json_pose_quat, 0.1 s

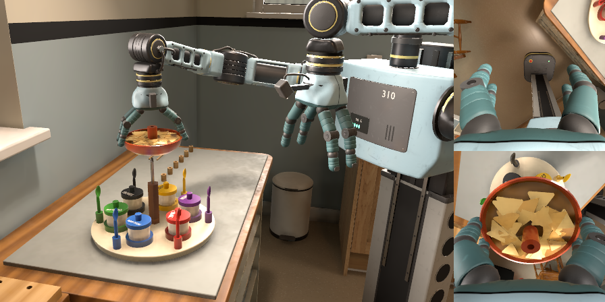R 578 -276 255, -1 0 -100, -99 16 1, 112, tips 19 -76 124, 19 80 122, -19 79 122, -19 -76 124. L 412 140 334, 0 0 -100, 0 -100 0, 112, tips 19 66 131, 19 -66 131, -19 -66 131, -19 66 131. Base. Camera 864 659 561, -44 -83 -33, -89 46 2
{"right": {"position": [0.578, -0.276, 0.255], "rotation": [0.004, 0.650, -0.760, -0.001], "gripper": 0.112, "thumb": [0.019, -0.076, 0.124], "index": [0.019, 0.080, 0.122], "middle": [-0.019, 0.079, 0.122], "ring": [-0.019, -0.076, 0.124]}, "left": {"position": [0.412, 0.140, 0.334], "rotation": [0.001, -1.000, 0.000, 0.001], "gripper": 0.112, "thumb": [0.019, 0.066, 0.131], "index": [0.019, -0.066, 0.131], "middle": [-0.019, -0.066, 0.131], "ring": [-0.019, 0.066, 0.131]}, "base": [0.000, 0.000, 0.000]}

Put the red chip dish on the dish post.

{"right": {"position": [0.590, -0.258, 0.247], "rotation": [0.000, 0.666, -0.746, 0.004], "thumb": [0.017, -0.052, 0.132], "index": [0.020, 0.034, 0.133], "middle": [-0.018, 0.033, 0.133], "ring": [-0.018, -0.036, 0.133]}, "left": {"position": [0.411, 0.140, 0.335]}}
